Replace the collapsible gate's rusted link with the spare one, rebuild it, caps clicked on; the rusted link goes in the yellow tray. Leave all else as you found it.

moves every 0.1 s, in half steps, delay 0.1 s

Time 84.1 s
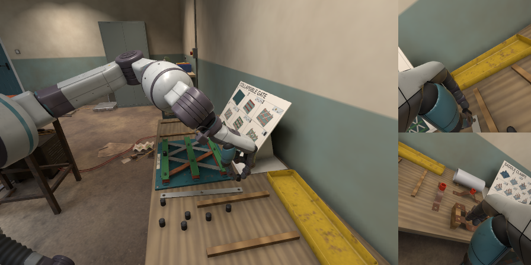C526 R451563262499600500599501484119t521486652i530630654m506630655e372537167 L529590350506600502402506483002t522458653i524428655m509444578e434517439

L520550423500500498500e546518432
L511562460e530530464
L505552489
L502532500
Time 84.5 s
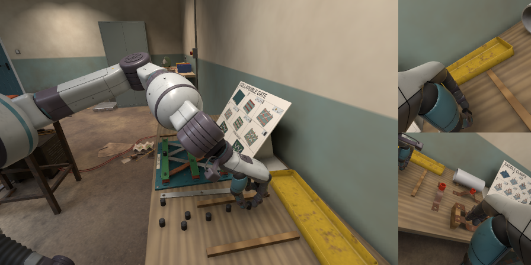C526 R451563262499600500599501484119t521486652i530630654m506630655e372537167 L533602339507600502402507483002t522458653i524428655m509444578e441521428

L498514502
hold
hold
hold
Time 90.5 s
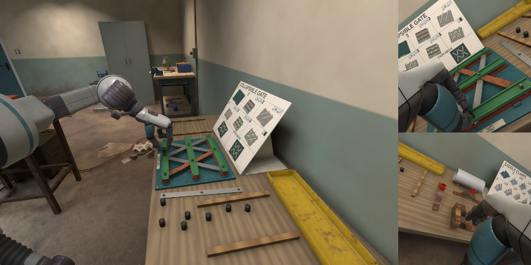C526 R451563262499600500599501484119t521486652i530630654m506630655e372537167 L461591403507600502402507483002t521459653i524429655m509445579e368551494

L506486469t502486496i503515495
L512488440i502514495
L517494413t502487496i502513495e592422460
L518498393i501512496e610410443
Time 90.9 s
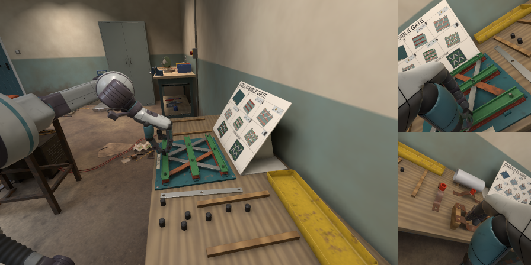C526 R451563262500600500599500484119t521486652i530630654m506630655e372537167 L464588391507600502402507483002t521459653i524429655m509445579e381539489

L521500384t501488497i502512496e618414428
L521500382
L521500382
L521500382
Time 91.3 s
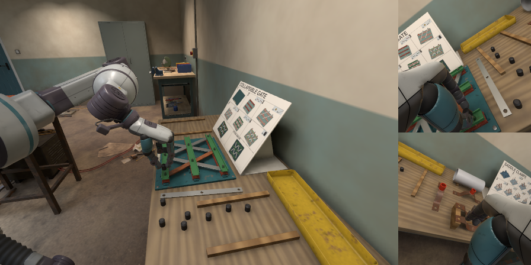C526 R451563262499600500599501484119t521486652i530630654m506630655e372537167 L468589365507600502402507483002t521459653i524428655m509445579e406520470

L521504384i502512496e595450397
L518522393e588472400
L516542407498500500500e577490407
L512552440e554506436
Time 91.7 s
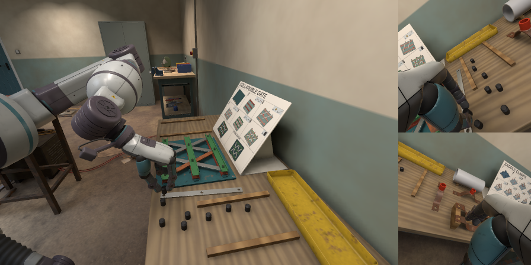C526 R451563262499600500599501484119t521486652i530630654m506630655e372537167 L473593342506600502402507483002t521459653i525428655m509445579e426512447

L507554473e532520470
L501542494
L498528500
L500512502
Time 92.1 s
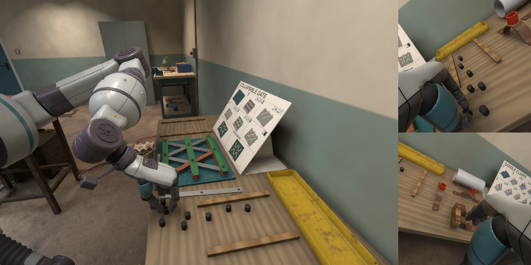C526 R451563262499600500599500484119t521486652i530630654m506630655e372537167 L473603338507600502402507483002t521459653i525428655m509445579e431516443

L500504500
hold
hold
L500502502t502491497i501509497
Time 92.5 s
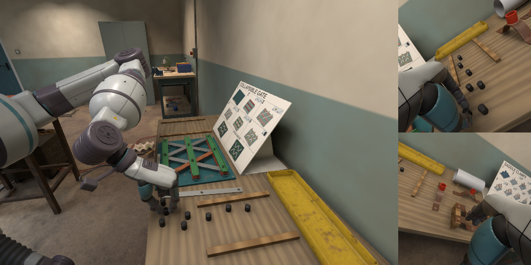C526 R451563262500600500599500484119t521486652i530630654m506630655e372537167 L473603338507600502402507483002t521459653i525428655m509445579e431516443

Lt501497499i501503499
Lt500501500i500499500
L500500500
Lt500501500i500499500
L500498500t500501500
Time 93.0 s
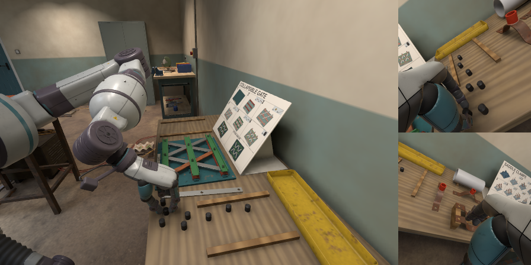C526 R451563262499600500599501484119t521486652i530630654m506630655e372537167 L473603338507600502402507483005t521461653i525426655m509445579e431516443

L500484502t500503500i499497500
L500468500t500507500i498492499m500500502
L500460500m500500505
L500464500t500503500m500503507
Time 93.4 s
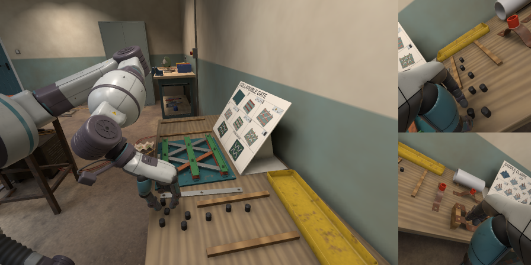C526 R451563262499600500599501484119t521486652i530630654m506630655e372537167 L474597338507600502402507483014t521466653i523420654m509445581e429513443

L500478500t501500500i500498500m500501509
Lt501499500m500499505
Lm500499505
hold
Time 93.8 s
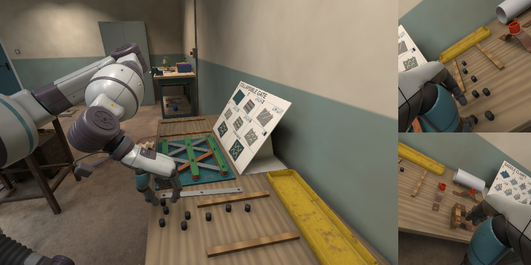C526 R451563262499600500599501484119t521486652i530630654m506630655e372537167 L474594338507600502402507483014t521466653i523418654m509445589e428511444

Lm500500502
Lt500505501i500493502m499500506
Lt500519503i501482503m498495525
Lt500535502i504468502m497470552
Lt500538498i507465498m499441555
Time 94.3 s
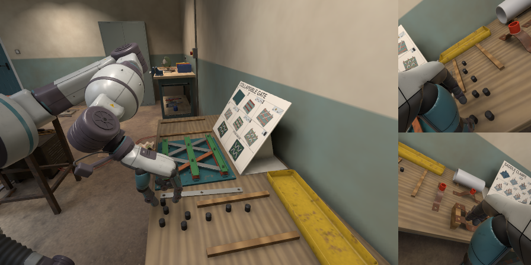C526 R451563262499600500599501484119t521486652i530630654m506630655e372537167 L474594338507600502402507483032t521478655i524405657m507445608e428511444

Lt500529496i505475497m502431535
Lt500516496i507484496m502459512
Lm502477500
Li503496499
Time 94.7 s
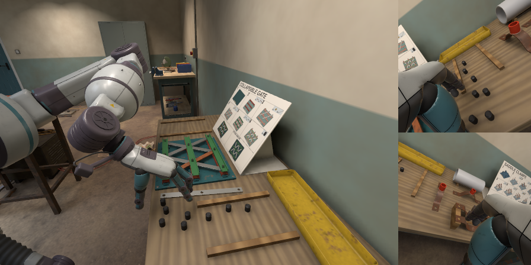C526 R451563262499600500599501484119t521486652i530630654m506630655e372537167 L474594338507600502402507483117t521513652i532373654m508377655e428511444

L500498500t500495501i501504501m501500499
L498488502t500490502i500509502m500508500
L499478508t500488501i500511501m500512500
L496482529t500488500i500510499m500511500e478506533
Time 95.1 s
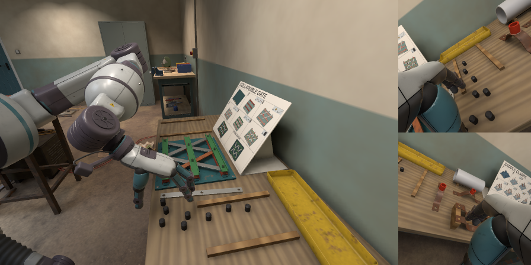C526 R451563262499600500599501484119t521486652i530630654m506630655e372537167 L473593339507600502402507483109t521507653i533378655m509377654e427510445

L491492552t500489500i500509499m500511500e465518555
L486498580t500489500i500509500m500511500e444528580
L483498601t500489500i500510500m500511500e424538599
L478500612t500489500i500511500m500511500e411548602
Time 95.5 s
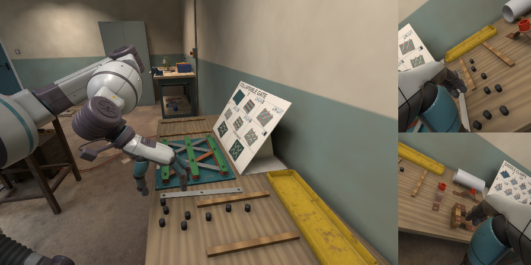C526 R451564262499600500599501484119t521486652i530630654m506630655e372537167 L471591352507600502402507483081t521492653i533390655m509391654e415516461

L479500614t500489500i500511500m500511500e400556602
L479500614t500490500i500511500m500511500e393566595
L478502612t500491500i500511500m500511500e389578589
L481502603500500502500t500491500i500511500m500510500
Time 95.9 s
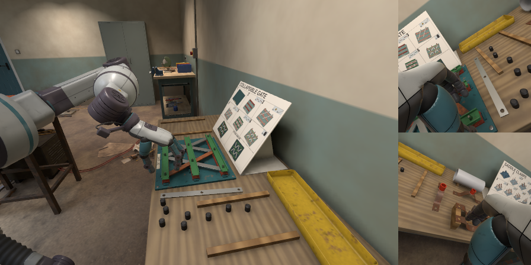C526 R451563262500600500599500484119t521486652i530630654m506630655e372537167 L466591377507600501402507483054t521479653i533404655m509405654e392531482

L484504593t500492500i500505500m500505500
L488510566t500498500i500505500m500503500
L493512539t500497500
L498508516t500499500i500502500m500502500
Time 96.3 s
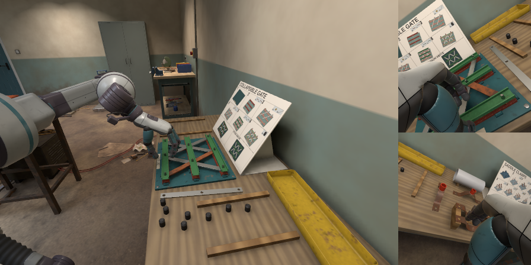C526 R451563262500600500599500484119t521486652i530630654m506630655e372537167 L463592394506600501402506483039t521472653i533413655m509413654e376544491

L501504504t501500500m500501500
Lt500499500
hold
L500502500i500501500m500501500
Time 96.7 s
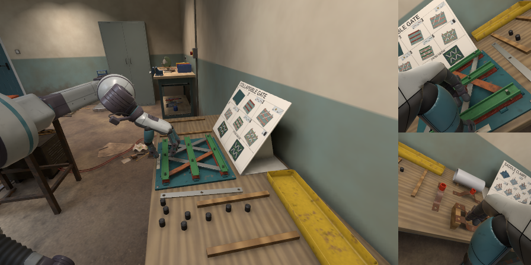C526 R451563262499600500599501484119t521486652i530630654m506630655e372537167 L463593395506600501402506483037t521471653i533414655m509414654e375544491

L500516500t500496500i500505500m500505500
L500530500500498500500t500495500
L502526500t500495500i500505500m500505500
L502512500t500495500i500505500m500505500
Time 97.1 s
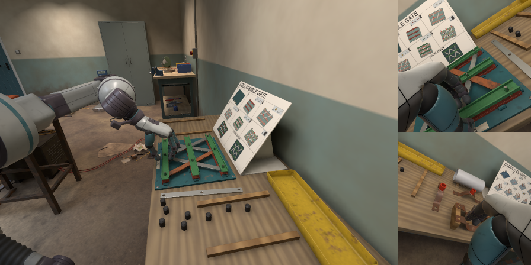C526 R451563262499600500599501484119t521486652i530630654m506630655e372537167 L463597396506600501402506482027t522466653i533419655m509419654e376545491

L500504500t500496500i500505500m500505500
Lt500496500i500505500m500502500
Lt500495499i500502499m500502499
Lt501484495i499507497m500507496
Lt503473490i498513495m499513494
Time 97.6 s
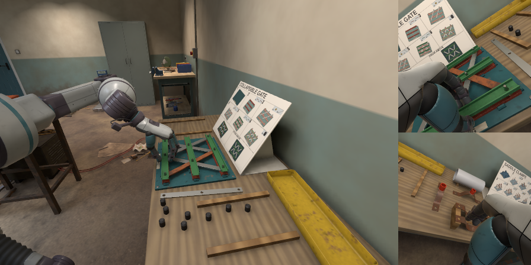C526 R451563262499600500599500484119t521486652i530630654m506630655e372537167 L463598396506600501402506482022t522464654i534422655m509421655e376545491

Lt503470489i498515495m499514494
Li498515495m499515494
hold
L500498500502500502500
L500498498504500501500
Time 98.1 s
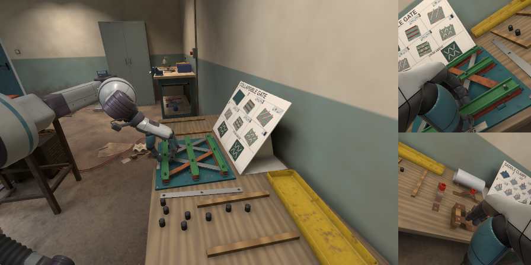C526 R451563262499600500599501484119t521486652i530630654m506630655e372537167 L463598396505600502402506482019t522462653i534422654m509422654e376545491

L502496498506500501500
L500494498506500501500
L500490498
L500488500
